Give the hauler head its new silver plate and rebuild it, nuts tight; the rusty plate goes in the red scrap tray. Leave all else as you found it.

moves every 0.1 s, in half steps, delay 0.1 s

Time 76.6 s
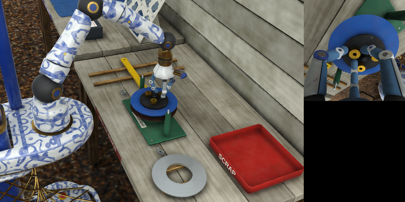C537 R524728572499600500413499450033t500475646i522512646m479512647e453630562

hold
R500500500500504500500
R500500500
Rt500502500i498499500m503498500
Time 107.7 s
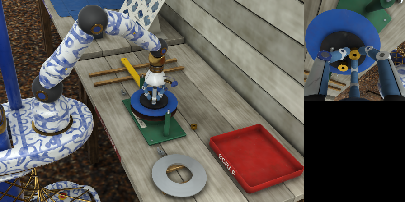C537 R516729560499600499413499452022t500481646i517509646m484510645e460623520

Ri484490491m514493493
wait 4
Rt500506497i492495496m507496497e502500490
R500498500500502500500t500499500i499500500m501500500
R500498500500504500500i501500500m499500500e503502488
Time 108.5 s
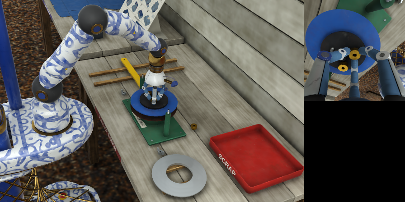C537 R516729560499600499412499452023t500481646i517510646m483510646e461623519

R500498500500512500500t500499500i501501500m499501500e502502492
R501496498500552500500t500498500i501501500m498501500
R500492500500594500500t500498500i502501500
R499494502500614500500t500498500m499501499
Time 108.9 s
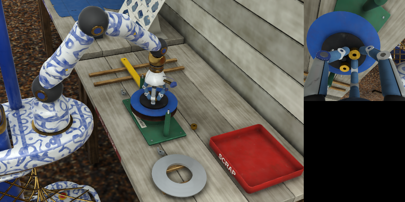C537 R516729560499600499405499467027t500479646i519511647m481511646e461623519

R500496500500620500500i502501500m499500500
R500498500500622500500t500499500
R500498500500622500500t500499500m499500501
R500500500500620500500t500499500m499501500
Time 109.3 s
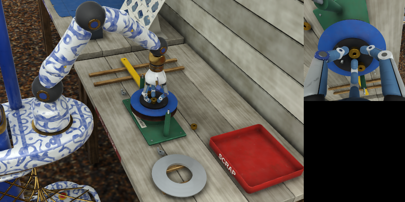C537 R516728560499600500414499551031t500477646i521512647m480512646e458621524

R500500500500620500500
R500500500500620500500
R500500500500620500500
R500500500499620502500
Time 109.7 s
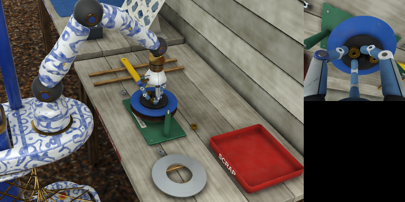C537 R516728560500600500484500599033t500476646i521512647m479512646e456620529

R500500500499620502500
R500500500500620500500
R500498500498620499500
R498498499500620500500
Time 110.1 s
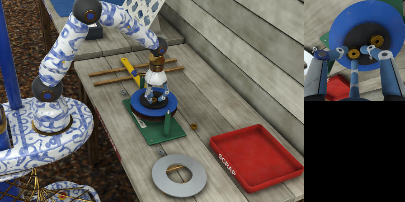C537 R516728560499600500574500567033t500476646i521512647m479513646e454620534

R501500498500620500500
R501500498500620500500
R500500500500620500500
R500500500500620500500
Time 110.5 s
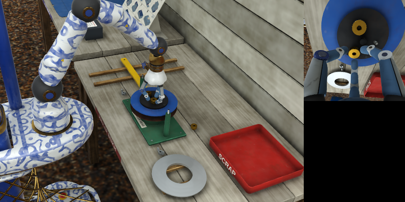C537 R516728560499600500600501496033t500476646i521512647m479513646e452620537

R500500500500622500500
R500500500500622500500
R498498499500620500500
R498498499500620500500
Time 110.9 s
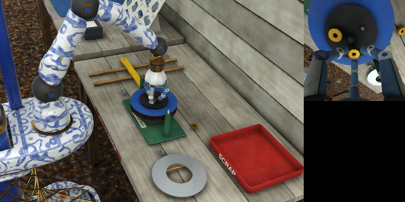C537 R516728560499600500560501420033t500476646i521512647m479513646e451620541

R500500500500620500500
R500500500500620500500
R500500500498620499500
R500500500498620499500
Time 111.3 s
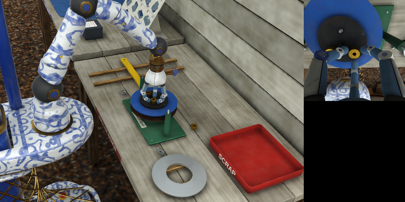C537 R516728560499600500477500403033t500476646i521512647m479513646e449621546

R500500500500620500500
R500504500500620500500
R500506500500612500500e490518550
R499504502500572500500
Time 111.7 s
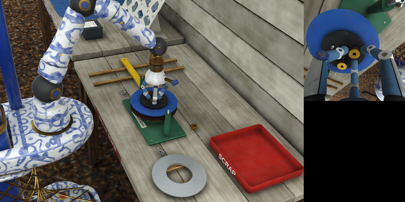C537 R516728560499600500410500456033t500476646i521512647m479513646e448622551

hold
hold
R501500498
hold
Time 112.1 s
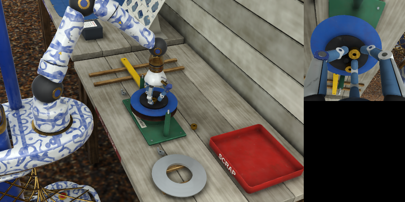C537 R516729560499600500401499487033t500476646i521512647m479513646e447624556

hold
Rt500505500i495498499m503498500e498504510
R500500500500498500500
R499500502500496500500t500505500i495498500m503498500
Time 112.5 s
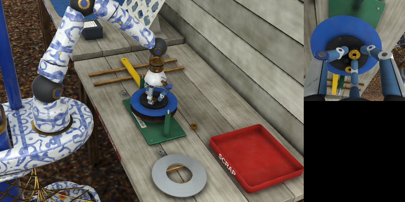C537 R516729560499600500401499486031t500477646i521512647m480512646e447624557

R500500500500496500500t500499500i501500500m503498500
R500500500500496500500t500499500i501500500m503498500
R500500500500488500500t500504499i496497498m502498499
R501500498500450500500t500509497i489494496m508495496
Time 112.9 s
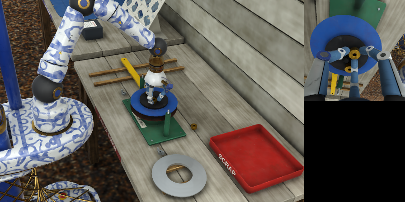C537 R516729560499600500401499484026t500479647i519511647m482510647e446624557

R501500498500406500500t500511496i487492494m511494494
R500498500500384500500i488492494m512494494
R500498500500380500500t500511495i487491493m514494493
R500498500500380500500t500512494i486490492m515493492
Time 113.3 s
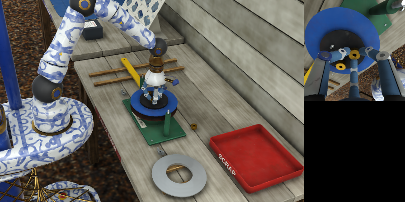C537 R516729560499600500426499433023t500481647i516511646m483509646e448623553

R500498500500380500500t500513494i485489492m516493492
R500498500500380500500
R500498500500378500500
R501498498500378500500
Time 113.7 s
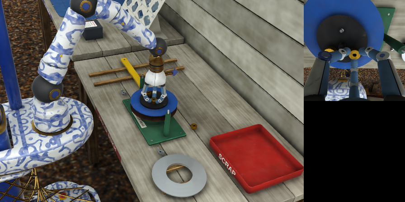C537 R516729560500600500504500400022t500481646i516511646m483509646e449621548

R501498498502380501500
R500498500502382501500
R500498500500380500500
R500498500500380500500
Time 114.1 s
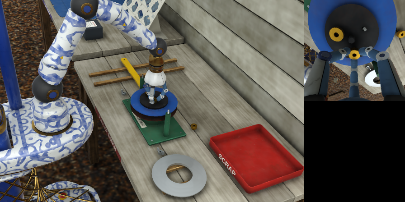C537 R516729560500600500580500440022t500481646i516511646m483509646e451621543

R500498500500380500500
R500498500500380500500i486488491m516494492
R500498500500378500500
R502498501500380500500
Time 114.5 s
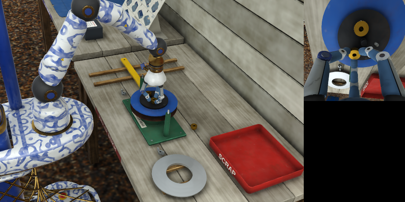C537 R516729560500600500597500524022t500481646i516511646m483509646e452620538

R502498501500380500500
R500498500500380500500
R500498500500380500500
R500498500500380500500
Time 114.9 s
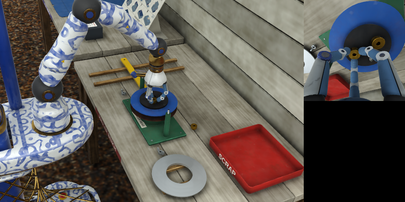C537 R516729560500600500544500590022t500481646i517510646m484509646e454620534

R500498500500380500500
R499498502500378500500
R500498500500380500500
R500498500500380500500
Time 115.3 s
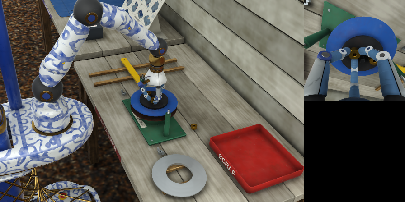C537 R516729560499600500458500591022t500481646i517510646m484510646e455621530

R500498500500378500500
R500496500500380500500
R498496499500380500500
R498496499500380500500
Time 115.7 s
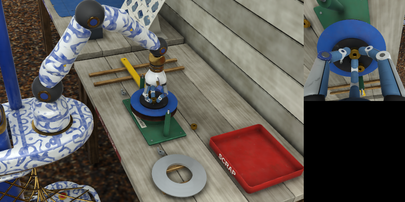C537 R516728560499600500403499525022t500481646i517509646m484510645e457621526

R500496500502388501500i483490491m513493493
R500496500502428501500e509506476
hold
hold
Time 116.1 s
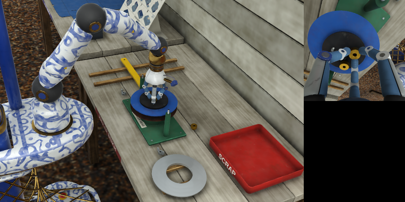C537 R516728560499600500412499452022t500481646i517510646m484510645e459622520

Rt499509496i488493494m509496496
R501494498500506500500
R505464494500534500500
R513434486499566497500m509495496
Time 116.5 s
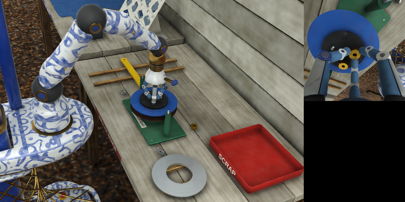C537 R516727560499600500410499456022t500481646i517510646m484510646e458621521

R525440474498590499500i487492493m510495496
R536466464500600500500t499511495i485491492m511494495
R546488457502606501500t499512494i484490491m513493493
R547494456500608500500t499513494i483489491m514492493
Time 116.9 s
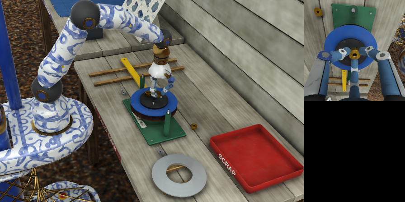C537 R521717555500600500401500510022t500481646i517510646m484510646e455620522

R548498454500608500500
R548500454500606500500
R546500453500606500500
R546498453498606499500
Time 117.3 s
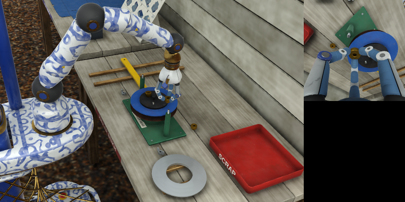C537 R531716545499600500438499578022t500482646i517510646m484510646e460623522

R548500454498606499500
R548502454500606500500
R545506455500608500500
R542514458500608500500
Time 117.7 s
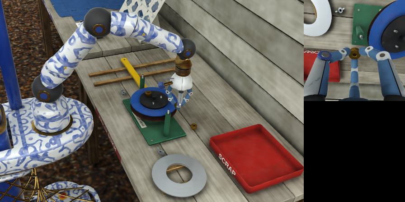C537 R541716535499600500511500599022t500482646i517510646m484510646e466627523

R540530461498608499500
R536550466498604499500
R524578476499594497500
R513602486499584497500
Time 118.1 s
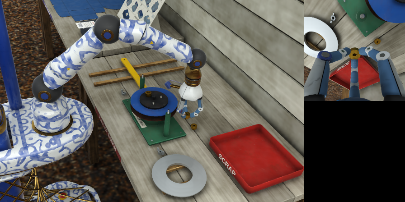C537 R549723527499600500578501563022t500482646i517510646m484510646e473633524

R505612494500572500500
R501608498500562500500
R498590499501548498500
R497568501499536497500
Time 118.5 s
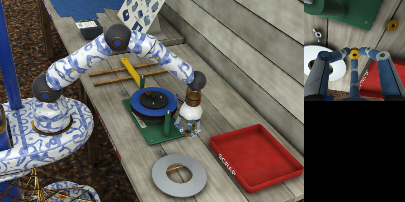C537 R551745525499600500599501513022t500482646i517510646m484510646e481642527

R497548501499526497500
R499534502500518500500
R500518500
R500506500500502500500t499508496i487492493m509496496
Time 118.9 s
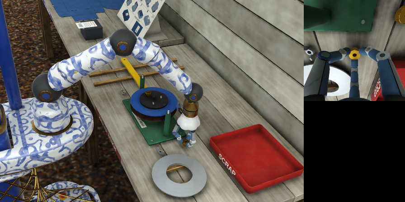C537 R551757525499600500600501491022t500482646i517510646m484510646e485648529

Rt499509496m510496496
Rt499508496m509496496
Rt499507497i491494495m507497497
Rt500502499i497498499m503499499
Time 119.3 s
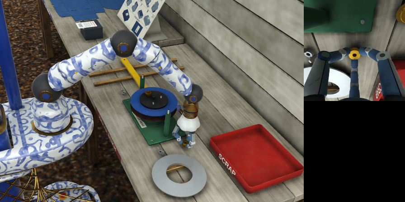C537 R551758525499600500600501490023t500481646i517510646m483510646e485648529

R500500500500498500500t500499500i501500500m500501500
R500500500500496500500t500499500i501501500m499501500
R500492500t500498500i501501500m498501500
R500454500500502500500t500498500i502501500m498501500
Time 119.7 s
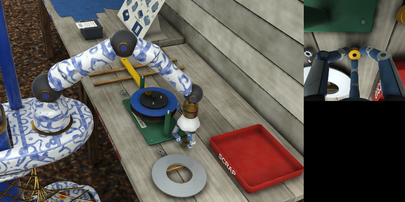C537 R551757525499600500600501492027t500479646i519512647m482511646e485647529

R500412500500510500500t500495500i504502500m496502500
R500388500500526500500i504502500m496502500
R499384502500544500500t500496500
R492388507500568500500
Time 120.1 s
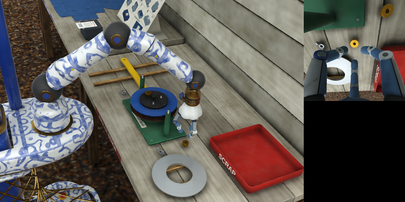C537 R551739525500600500598500479035t500474646i522513647m478513646e480641530

R483400518500588500500i501500500
R466426540500600500500
R451456559501602503500
R437478574501604503500
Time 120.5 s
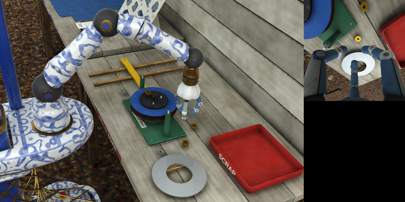C537 R546721531500600500565500424037t500473646i523514647m477513646e471632535

R430492580499606502500
R428498586500606500500
R426500585500606500500
R426500585500606500500
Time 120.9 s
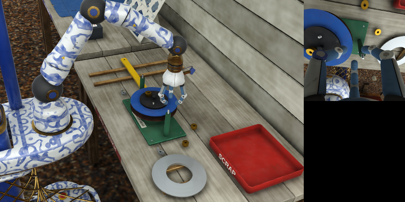C537 R531719548500600500494500400037t500473646i523514647m477513646e458625545

R428500586502606501500
R431500583501604503500
R434502575501602503500
R448508560499594502500
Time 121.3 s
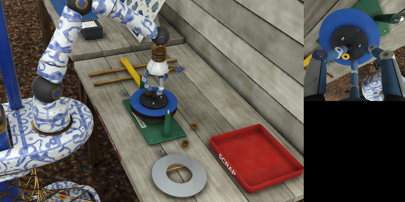C537 R516719566500600500427500432037t500473646i523514647m477513646e445621552

R466512541500580500500e469508543
R484510521500550500500e481510537
Re492506516
hold
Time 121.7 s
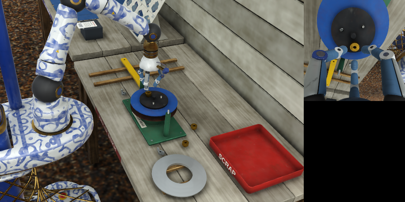C537 R510721574500600500404500473037t500473646i523514647m477513646e438622559

hold
R500524500e503512521
R498546499e505524542
R500548500e505526542
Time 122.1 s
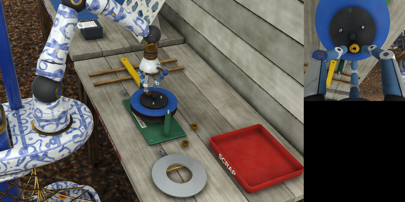C537 R510724573500600500404500473037t500473646i523514647m477513646e438623561

R500534500500500500500e505520527
R498518499
hold
hold
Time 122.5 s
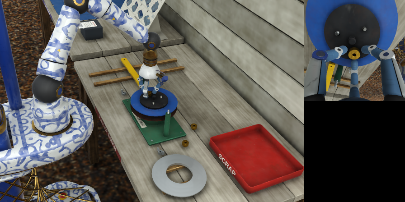C537 R509730573499600500404499473037t500473646i523514647m477513646e439627567

hold
Rt500505500i496497500m503498500
R500500500500498500500
R500500500500496500500t500505500i496497500m503498500
Rt500505500i495498500m504498500
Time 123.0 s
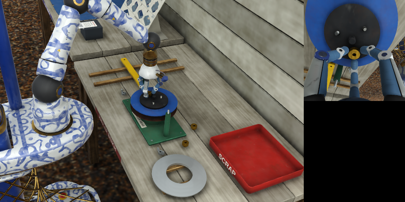C537 R509730573499600500404499472029t500478646i520511647m480512646e439627567

R501498498500496500500t500505500i495498500
Rt500499500i495497500m504498500
R500500500500496500500i500500499m501499500
R500500500500490500500t500507497i494496496m506497497
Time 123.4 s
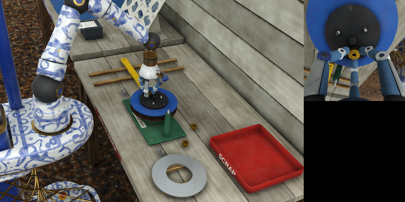C537 R509730573499600500405499470025t500478647i517510648m482510647e439627567

R500500500500450500500t500512495i487492493m512493494
R500500500500406500500t500515494i482489490m516491491
R500498500500384500500
R499498502500380500500i484490491
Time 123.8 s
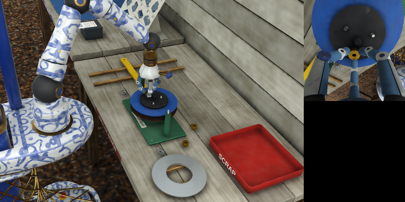C537 R510730573499600500428499430022t500480646i516510646m483509646e441626564

R499498502502380501500
R500498500502380501500
R498498499500380500500
R498498499500380500500i487486492m517494492
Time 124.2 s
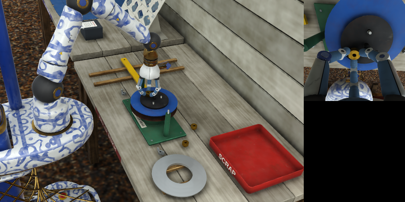C537 R510730573500600500508500400022t500481646i513513646m482508646e444623557

R498500499499380502500t500511495i490486493m515496493
R500498500500378500500t500512495i488486492m516495493
R500498500502380501500t500513494i486486491m516494492
R500500500502380501500
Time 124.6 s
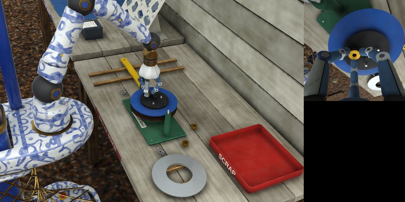C537 R510730573500600500582500443022t500481646i515511646m483509646e446622552

R500500500500380500500i486486491m516494492
R500498500500380500500
R499498502500380500500
R499500502500380500500
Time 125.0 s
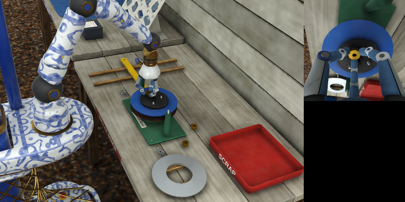C537 R510730573499600500596501526022t500481646i515511646m483509646e448621547

R497500501500380500500
R500500500500378500500
R498500499500378500500
R497500501500380500500i486485491m517495492
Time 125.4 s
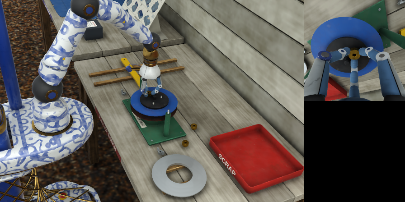C537 R510730573500600500541500591022t500481646i515511646m483509646e451621542

R497500501500380500500
R498500499500380500500e508500488
R498500499500380500500
R498500499500380500500
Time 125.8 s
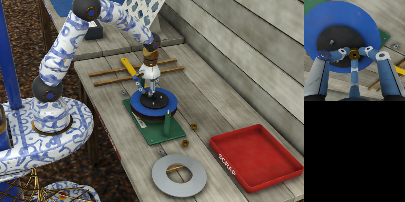C537 R510730573500600500446500584022t500481646i516510647m484510646e453621538

R498500499500380500500
R498500499500380500500
R498500499500380500500i484488491m515493493
R498500499500382500500
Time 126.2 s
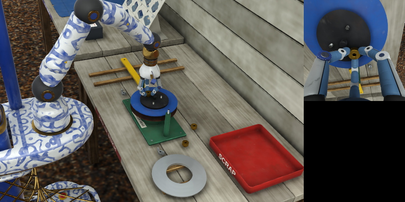C537 R510730573499600500401499512022t500481646i517509647m485510646e455621534

R498500499500392500500
R498500499500404500500
R498500499500424500500e518508471
R500500500500458500500
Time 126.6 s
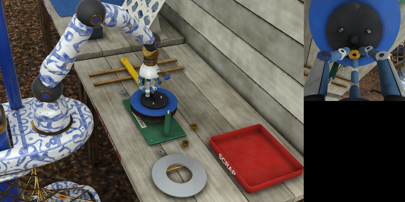C537 R509730573500600499413499450022t500480646i517509647m485510646e457622531

hold
hold
Ri483489490m513493492
R500500500502500501500
Rt500508497i490493495m508496496
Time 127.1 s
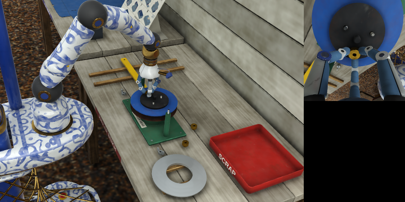C537 R510730573500600499420499441022t500480646i517509647m485510646e459622528

R500500500500502500500t500501500i498499500m502499500
R500500500500504500500t500499500i501500500m500501500e506502492
R500500500500504500500t500499500i501500500m499501500e509504486
R501498498500522500500t500498499i501500499m498501499
